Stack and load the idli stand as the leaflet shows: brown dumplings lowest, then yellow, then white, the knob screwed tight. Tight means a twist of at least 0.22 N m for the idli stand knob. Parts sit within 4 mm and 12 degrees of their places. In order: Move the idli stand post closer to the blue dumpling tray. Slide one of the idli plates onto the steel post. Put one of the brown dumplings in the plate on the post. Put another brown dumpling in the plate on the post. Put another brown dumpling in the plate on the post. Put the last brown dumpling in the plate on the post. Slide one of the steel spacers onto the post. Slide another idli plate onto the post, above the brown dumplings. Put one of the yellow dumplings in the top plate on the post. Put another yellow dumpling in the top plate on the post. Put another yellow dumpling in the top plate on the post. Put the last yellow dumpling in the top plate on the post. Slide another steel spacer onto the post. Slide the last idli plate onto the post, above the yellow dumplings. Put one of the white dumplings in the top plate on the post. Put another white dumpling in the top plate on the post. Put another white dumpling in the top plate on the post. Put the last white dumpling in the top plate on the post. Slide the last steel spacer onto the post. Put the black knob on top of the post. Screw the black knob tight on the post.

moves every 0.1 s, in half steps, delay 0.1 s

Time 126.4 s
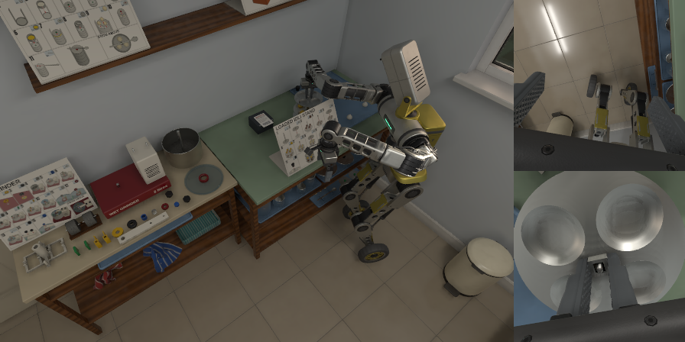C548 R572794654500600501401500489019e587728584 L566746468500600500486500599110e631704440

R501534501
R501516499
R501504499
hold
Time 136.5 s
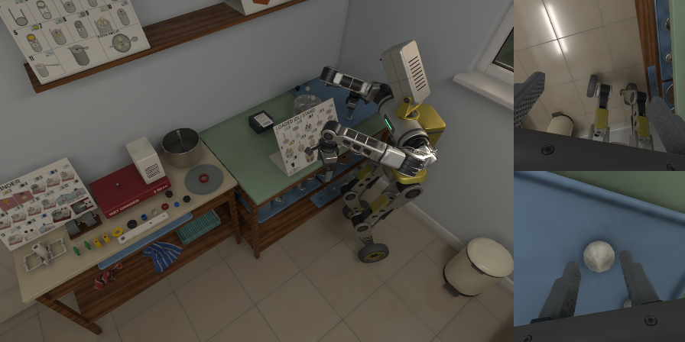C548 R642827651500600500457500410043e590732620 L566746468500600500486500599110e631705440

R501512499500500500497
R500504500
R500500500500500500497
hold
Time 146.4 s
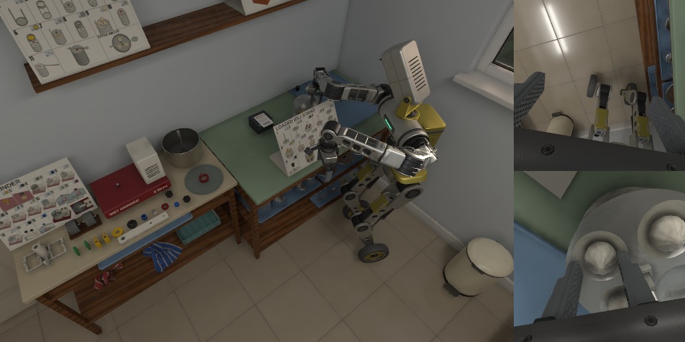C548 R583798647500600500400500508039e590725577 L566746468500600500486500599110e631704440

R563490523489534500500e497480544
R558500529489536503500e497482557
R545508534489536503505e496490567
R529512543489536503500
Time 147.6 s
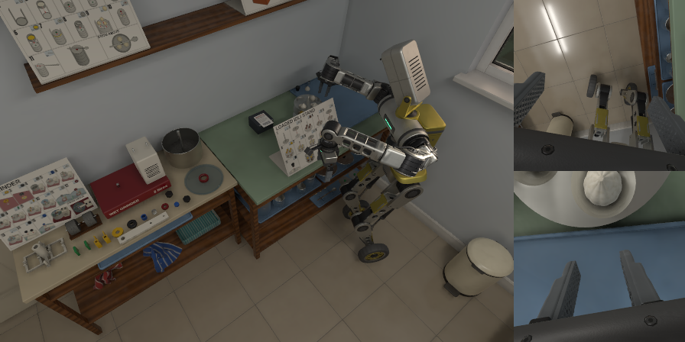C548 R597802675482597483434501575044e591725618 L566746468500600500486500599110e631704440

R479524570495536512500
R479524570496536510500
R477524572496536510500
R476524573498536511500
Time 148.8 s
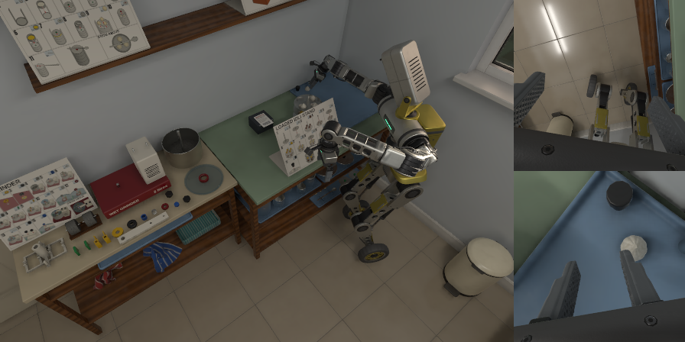C548 R582818722452588503508501600044e612744653 L566746468500600500486500599110e631705440

R488514543502520507500
R495506520503508503500
hold
hold
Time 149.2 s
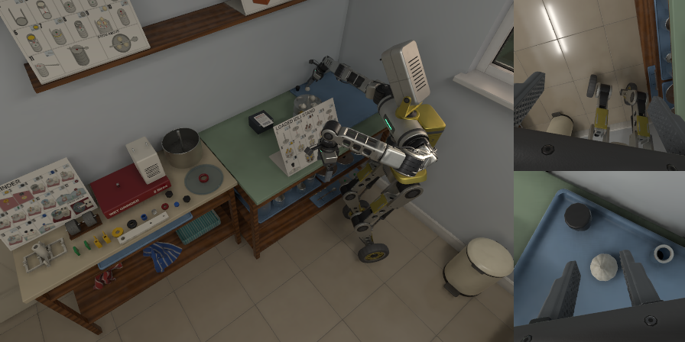C548 R580820731449585511523501597044e618751657 L566746468500600500486500599110e631705440

hold
R497518500501500501500
R494536500
R497540500503500500500
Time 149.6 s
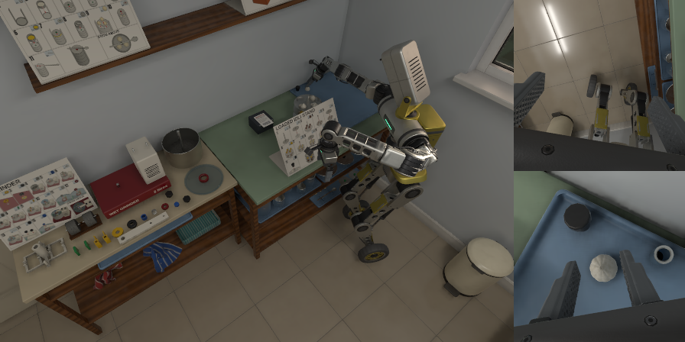C548 R579822731448585512523501597044e618751657 L566746468500600500486500599110e631705440

R500532500503500500497e501532496
R500520500
R500512500500500500497
hold
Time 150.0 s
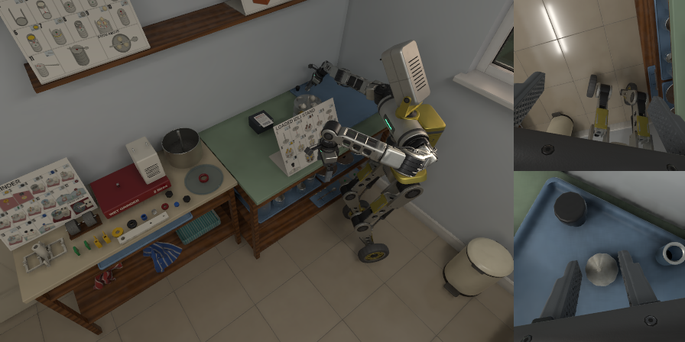C548 R579829731448585513523499597041e619758657 L566746468500600500486500599110e631704440

R500502500500500500497
Re498508496
R500500500500500500497
hold
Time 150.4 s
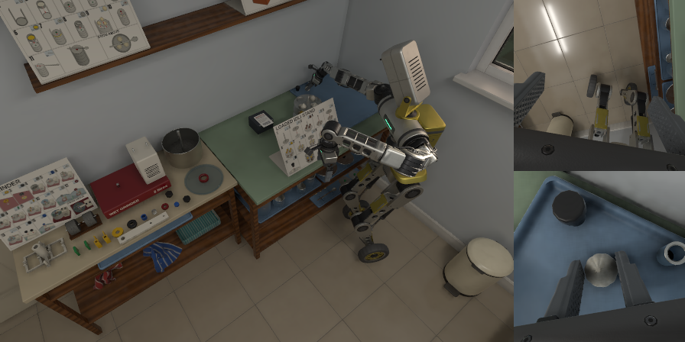C548 R579829731448585513523499597035e620759657 L566746468500600500486500599110e631704440

hold
R498472496
R498446487499500499497
R490434464499500499496
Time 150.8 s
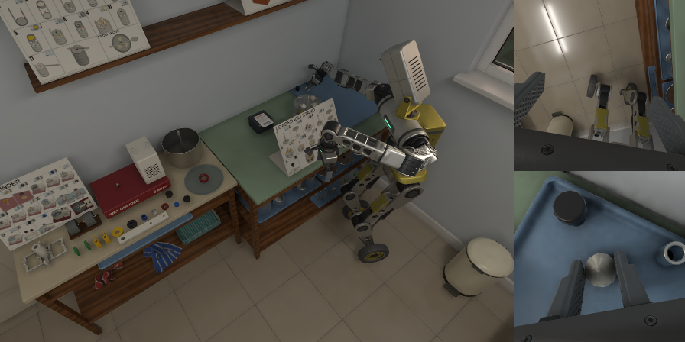C548 R579829731448585513523499597032e618758656 L566746468500600500486500599110e631704440

R484436441500500500508
R477438424
R477440419500500500508
R477444416e447436421
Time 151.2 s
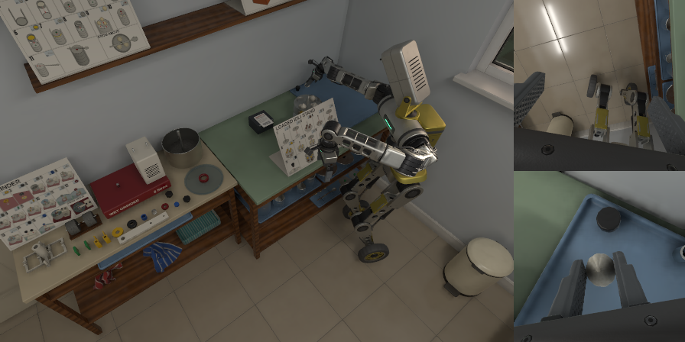C548 R576813720448584513524499597030e603744644 L566746468500600500486500599110e631704440

R475446415e457442422
R475450415
R475454412
R475458409499500499500
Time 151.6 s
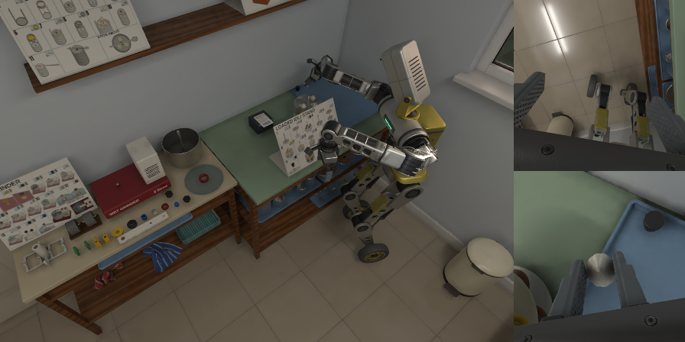C548 R571801702448584513524499597029e593731626 L566746468500600500486500599110e631704440

R474464405
R472476403
R471486402
R473502402
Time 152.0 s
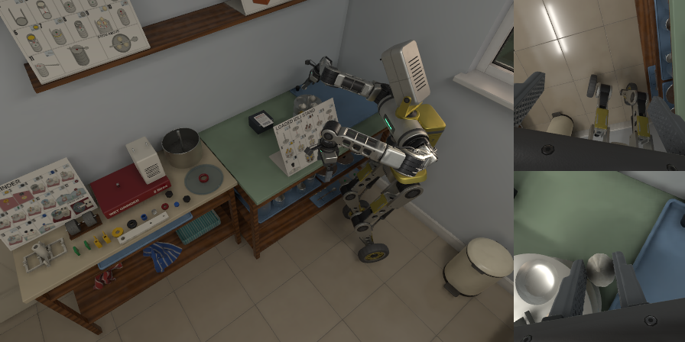C548 R566793682448584514524499597029e589724606 L566746468500600500486500599110e631704440

R477516408e501494419
R482532437497500500500
R492540471
R498536493
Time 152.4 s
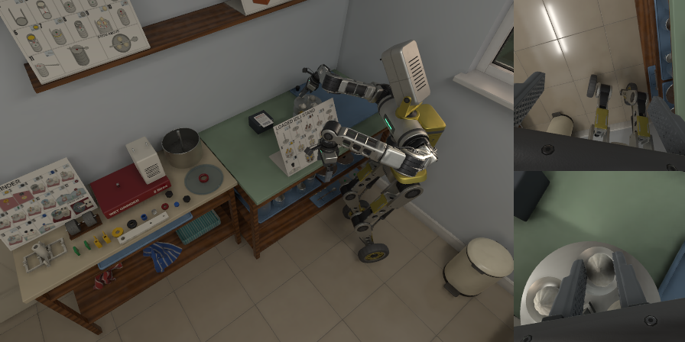C548 R561796664448585513524500597029e588723589 L566746467500600500486500599110e631704440

R499524499
R500510500
R500504500
hold
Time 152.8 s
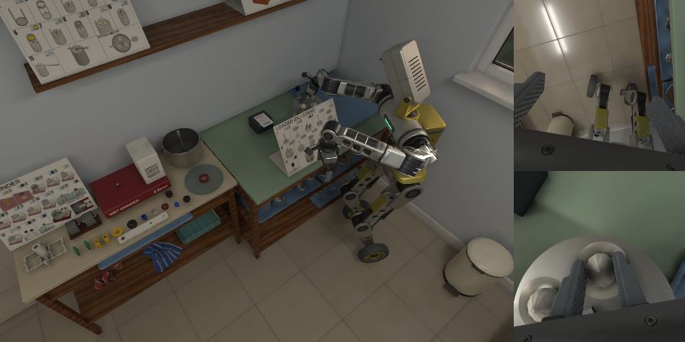C548 R560801663448585512524501597029e587726590 L566746468500600500486500599110e631704440

hold
R500500500500500500510
R500500500500500500509
R500496500
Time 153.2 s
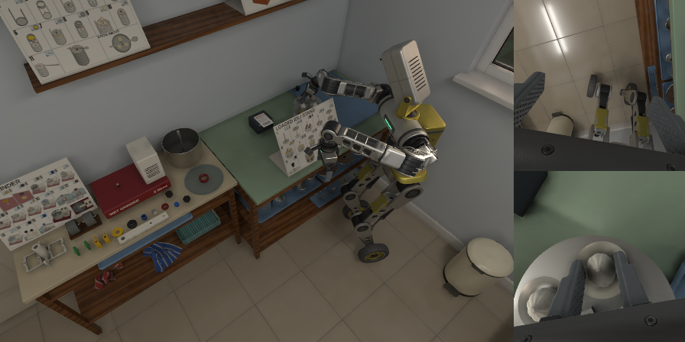C548 R560801663448585512524501597032e587726590 L566746468500600500486500599110e631704440

R502470504
R502444513500502500500
R513450548501510501500
R523476587501518501500
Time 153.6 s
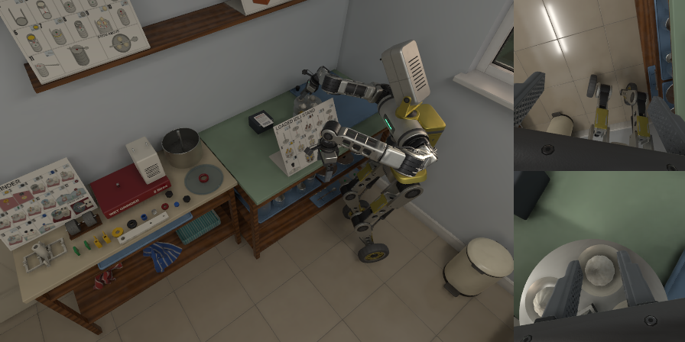C548 R561795664448585513525501597038e588723590 L566746468500600500486500599110e631704440

R528502608500522503500
R530520609502524504494
R530528609502524504500
R531532608502522504500
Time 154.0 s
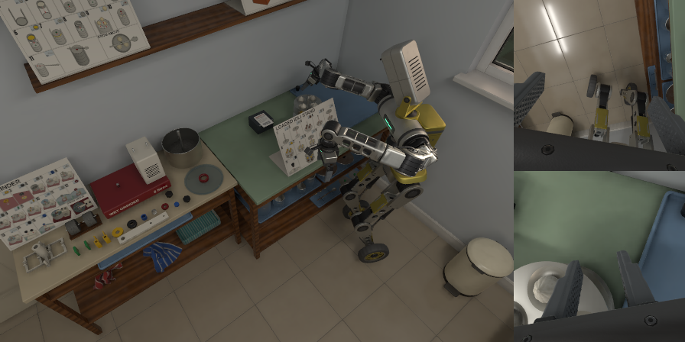C548 R565793682449584520537501593038e588725605 L566746468500600500486500599110e631704440

R530532609503522503500
R530532606504524504500
R530534606504524504500e529534581
R530534606503522503500
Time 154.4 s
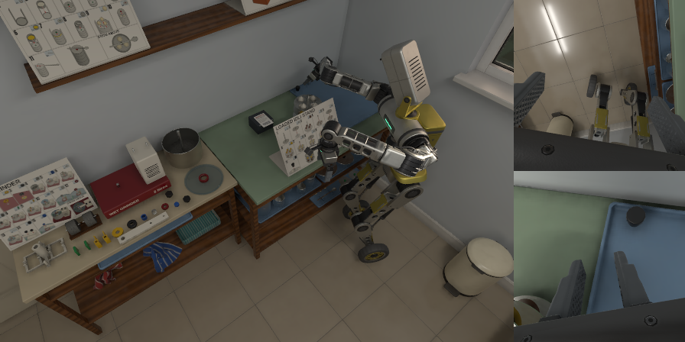C548 R573801708452582530554501584032e591733623 L566746468500600500486500599110e631704440

R530532609503522503500
R530534606504524504500
R530536606504524504500
R528538602503522503500
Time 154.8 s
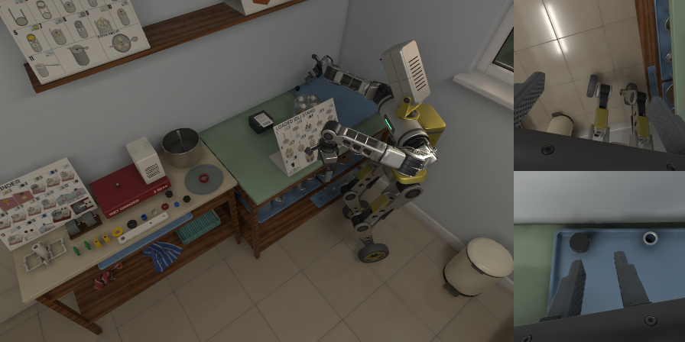C548 R578807728455581538566501575032e600742641 L566746468500600500486500599110e631705440

R523546578503516503500
R513552548503510503500
R504536520
R500514506
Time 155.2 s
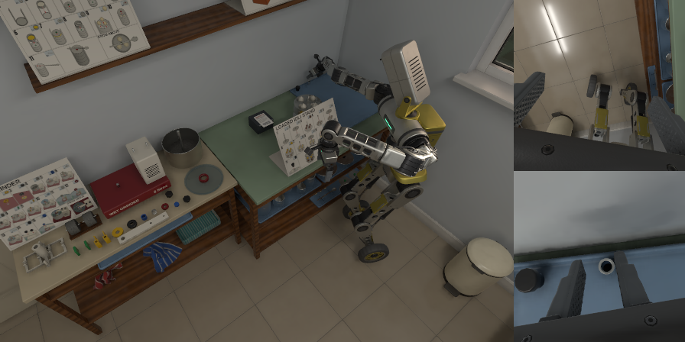C548 R584816747460579546575501566032e614754654 L566746468500600500486500599110e631704440

hold
hold
R497518500
R497534500
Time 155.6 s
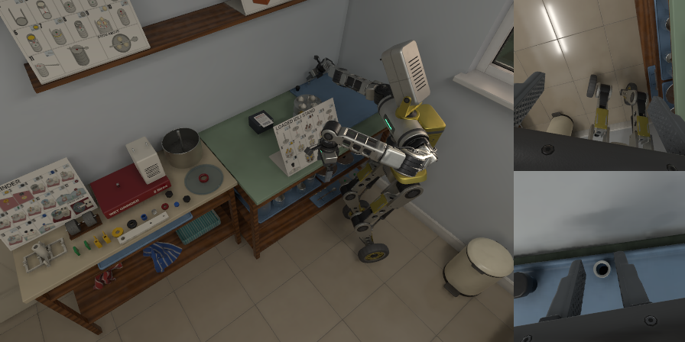C548 R584820749460579547576501565032e615756654 L566746468500600500486500599110e631704440

R499538501
R500532500
R500522500
R500512500
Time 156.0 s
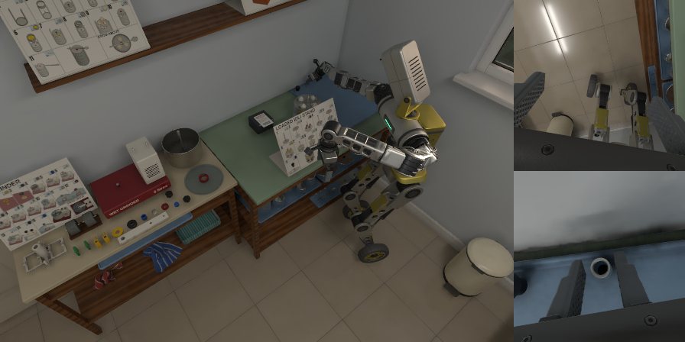C548 R584827749460579547576501565032e619761656 L566746468500600500486500599110e631705440

hold
R501502499
R499500499501500499468
R499500499
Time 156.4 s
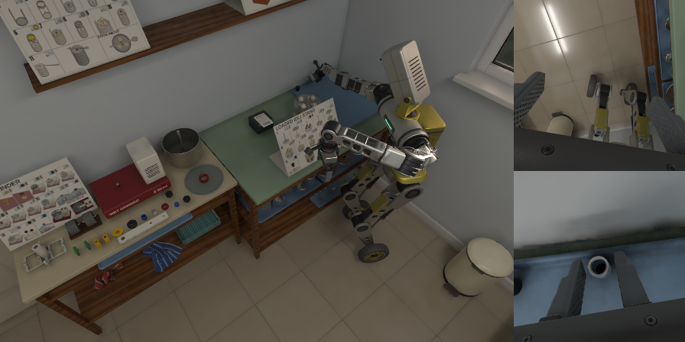C548 R584828749460579547576501565032e620762656 L566746468500600500486500599110e631704440

hold
hold
hold
hold
R500472494
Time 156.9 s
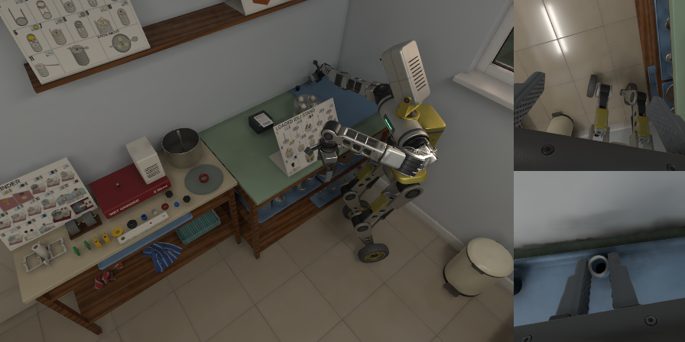C548 R584828749460579547576500565020e619762656 L566746468500600500486500599110e631704440

R497446483500496500500
R491440454499490501500e433444457
R490450431500484500500e428442445
R487454414500478500500e432442435
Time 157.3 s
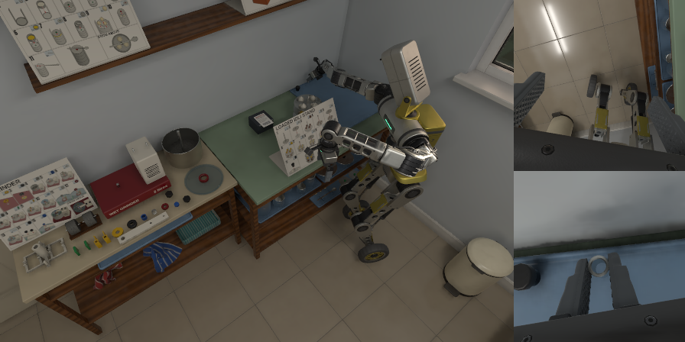C548 R583820744458579545574500567020e610754650 L566746468500600500486500599110e631704440

R485456404500476500500
R485456399499474499500
R485458399499474499500
R485460399499474499500
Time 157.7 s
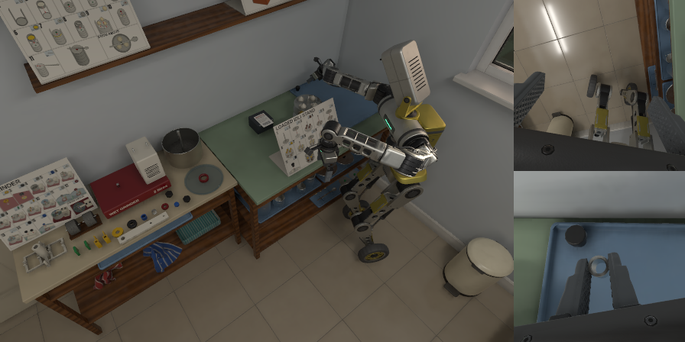C548 R580810724451578538562500579020e597742636 L566746468500600500486500599110e631704440

R485462399500474500500
R485462396500474500500
R485460396499474499500
R486460397499474499500
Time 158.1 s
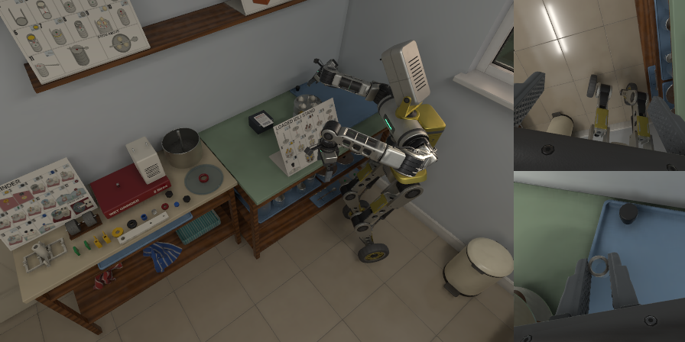C548 R577800703445578529546499589020e590734621 L566746468500600500486500599110e631704440

R486462397499474499500
R485462396499474499500
R485462396499474499500e501462425
R487462396499474499500
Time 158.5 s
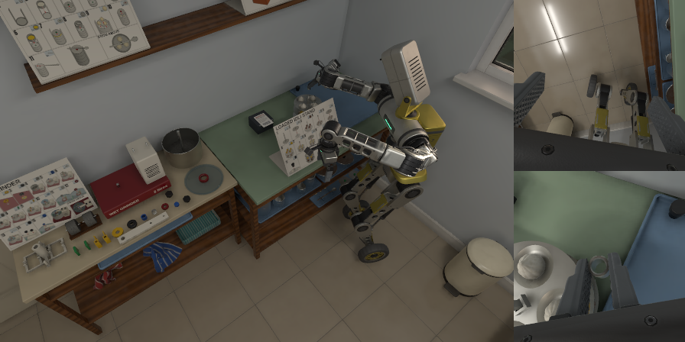C548 R575791681441578519529499596020e588726604 L566746468500600500486500599110e631704440

R487462396499474499500
R488476410499478499500
R492494430499482499500
R494504456499488499500
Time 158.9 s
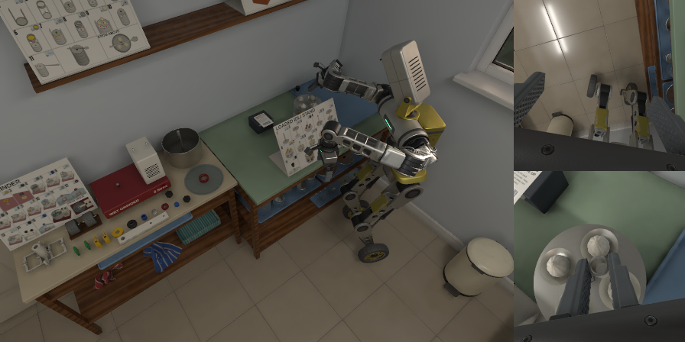C548 R572783660439578509512499599020e590720588 L566746468500600500486500599110e631705440

hold
hold
hold
hold
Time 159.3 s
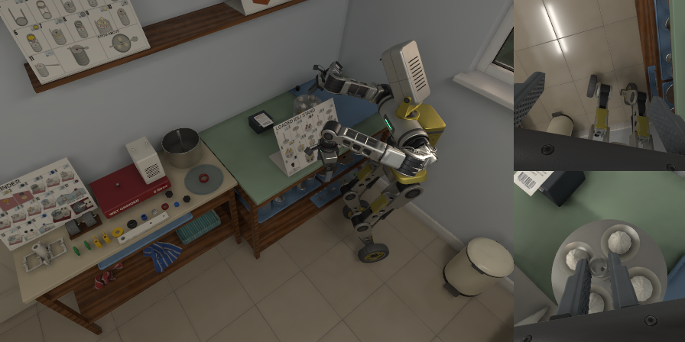C548 R571784654439579505507499600020e590720584 L566746468500600500486500599110e631705440

R500514500499500501500
R500528500
R500538500
R500540500
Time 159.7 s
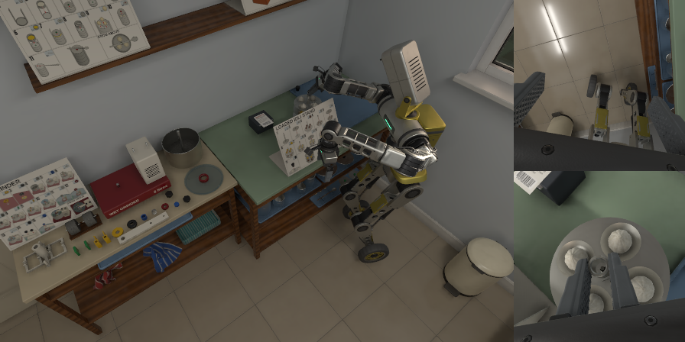C548 R571787654438578504507500600020e589721585 L566746468500600500486500599110e631705440

R500536500
R500532500
R500520500
hold
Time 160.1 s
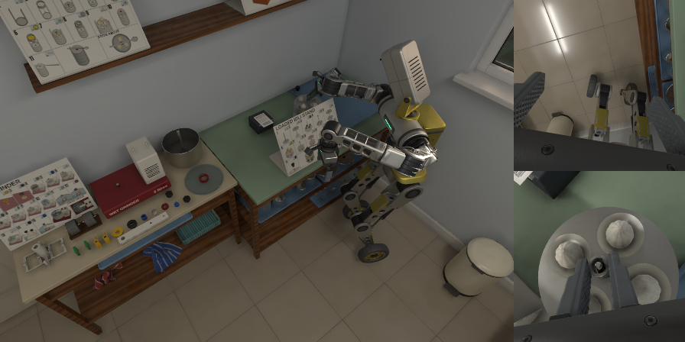C548 R571795654438578504507500600020e588725587 L566746468500600500486500599110e631705440

R501500499
hold
hold
R500500500500500500511
hold
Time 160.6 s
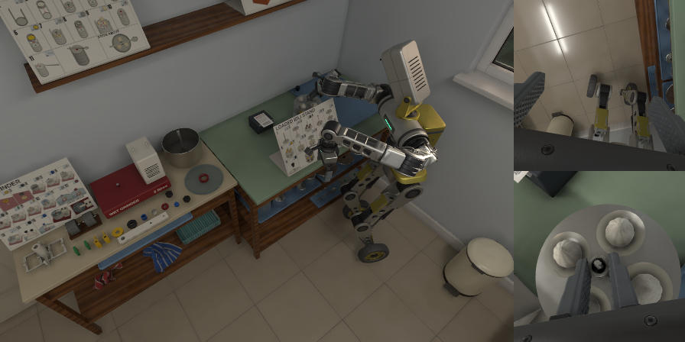C548 R571795654438578504507500600020e588726587 L566746468500600500486500599110e631705440

hold
hold
R500496500
R500470503
R499442510500502500500
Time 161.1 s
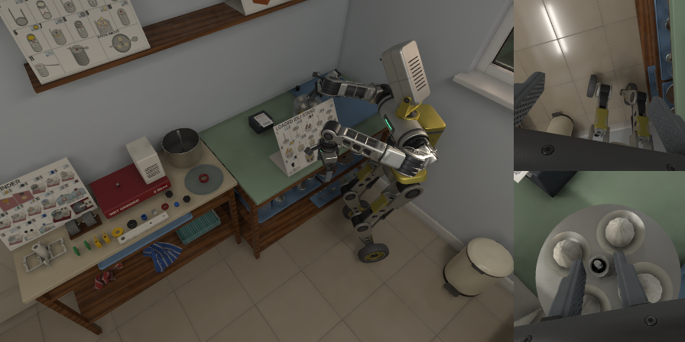C548 R571795654438578504507500600031e588726587 L566746468500600500486500599110e631705440

R495438541500506500500
R490452575500512503500
R487476600500516503500
R487498605500518503514
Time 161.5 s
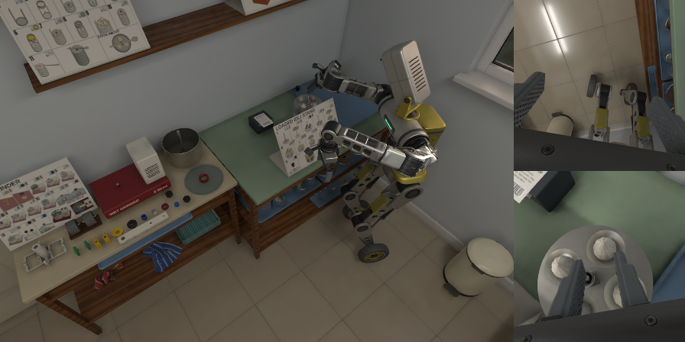C548 R570784663438578507512500599031e589720591 L566746467500600500486500599110e631705440

R487518605502520504500
R489532604502520504500
R487544600502520504500
R488552595503520506500
